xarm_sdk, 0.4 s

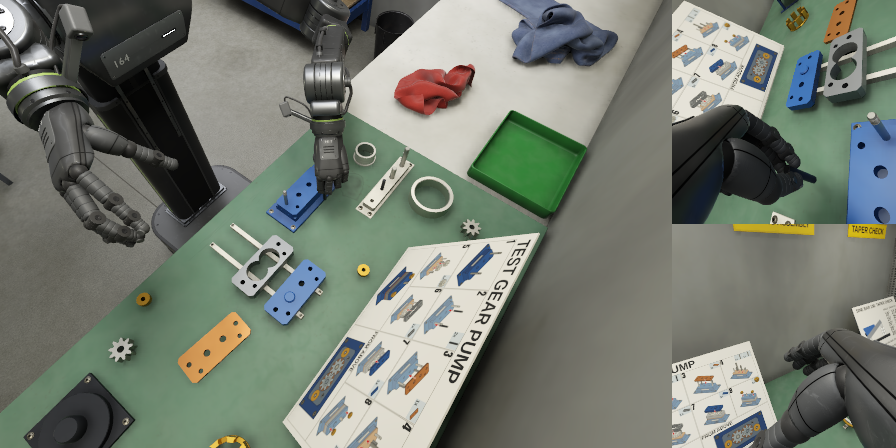R 541 -250 374, 69 33 -65, 57 -79 21, 81, tips 13 -10 103, 18 89 104, 3 90 105, -11 90 102, -24 88 86. L 568 20 100, 4 2 -100, -66 75 -1, 2, tips 13 -31 104, 19 -46 105, 6 -44 105, -8 -34 53, -18 -34 47. Base. Camera 807 -302 690, -25 40 -88, 80 60 4
right.set_servo_cartesian([540.6, -250.4, 373.8, 162.2, -47.1, 48.9])
right.set_gripper_position(850)
right.move_thumb(12.5, -10.4, 103.3)
right.move_index(17.8, 89.0, 104.3)
right.move_middle(3.3, 89.6, 105.3)
right.move_ring(-10.6, 89.9, 102.2)
right.move_little(-23.6, 87.8, 85.8)
left.set_servo_cartesian([568.1, 20.4, 100.2, -179.5, 2.5, -138.7])
left.set_gripper_position(16)
left.move_thumb(13.1, -30.9, 104.3)
left.move_index(19.5, -46.4, 105.1)
left.move_middle(5.7, -43.6, 105.3)
left.move_ring(-8.1, -34.4, 52.5)
left.move_little(-17.8, -33.8, 47.4)
base.move(0.0, 0.0, 0.0)

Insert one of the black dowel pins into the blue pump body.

right.set_servo_cartesian([540.6, -250.7, 373.7, 162.1, -47.1, 49.0])
left.set_servo_cartesian([528.4, -23.9, 98.2, -179.5, 3.5, -140.8])
left.set_gripper_position(0)
left.move_thumb(13.0, -32.9, 103.7)
left.move_index(19.9, -45.3, 105.4)
left.move_middle(5.5, -42.1, 104.7)
left.move_ring(-8.1, -34.6, 52.4)
left.move_little(-17.4, -33.3, 47.8)
base.move(0.1, 0.0, 0.0)
